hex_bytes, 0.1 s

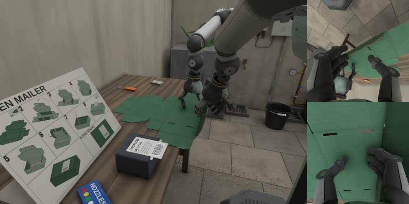R 187 440 865, -2 100 0, 93 2 -36, 50, tips 0 -35 145, 23 33 146, 0 33 146, -23 33 146. L 213 363 678, -7 92 39, -91 10 -40, 49, tips 0 35 145, 23 -33 147, 0 -32 146, -23 -33 146. Base. Camera 460, -1 43 90, 100 1 0

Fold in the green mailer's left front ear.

80480680A82F7FA8019A480080080080080080080080080080080080084D8097FE86A7D07419CA800800800800800800800800800800800800800800800
